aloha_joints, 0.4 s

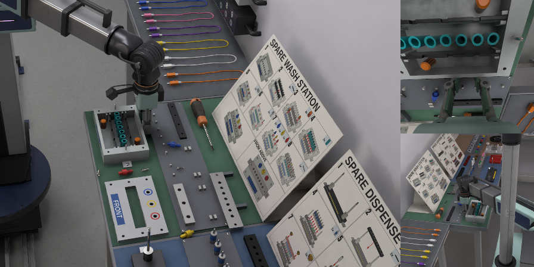R joints -47 82 105 105 0 -82 136, 504 484 20, 0 0 -100, -100 -1 0, 29. Torso joints 699. Base. Camera 1760 216 1137, -71 25 -66, 25 96 9
[-0.817, 1.434, 0.105, 0.105, 0.001, -1.436, 2.374, 0.30, 0.699, 0.000, 0.000, 0.000]

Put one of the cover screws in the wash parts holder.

[-0.816, 1.425, 0.106, 0.106, 0.004, -1.426, 2.367, 0.30, 0.699, 0.000, 0.000, 0.000]
